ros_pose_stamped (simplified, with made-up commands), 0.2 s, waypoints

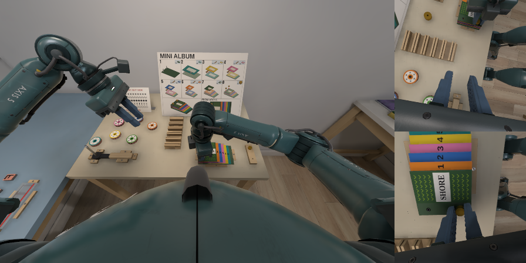R 367 -15 843, 0 0 -100, -98 -19 0, 14. L 405 191 1002, 0 -43 -90, -100 0 0, 26. Base. Head 0 50. Camera 106 0 1294, 64 0 -76, 0 -100 0
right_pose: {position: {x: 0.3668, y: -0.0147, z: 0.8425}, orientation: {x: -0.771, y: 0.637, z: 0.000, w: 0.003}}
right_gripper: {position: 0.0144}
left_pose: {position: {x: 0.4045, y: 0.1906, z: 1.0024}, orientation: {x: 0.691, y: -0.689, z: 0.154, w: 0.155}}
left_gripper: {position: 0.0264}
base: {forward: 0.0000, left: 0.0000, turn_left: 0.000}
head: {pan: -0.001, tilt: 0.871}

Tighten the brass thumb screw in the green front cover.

right_pose: {position: {x: 0.3668, y: -0.0148, z: 0.8426}, orientation: {x: -0.770, y: 0.638, z: -0.001, w: 0.003}}
right_gripper: {position: 0.0076}
head: {pan: 0.002, tilt: 0.870}
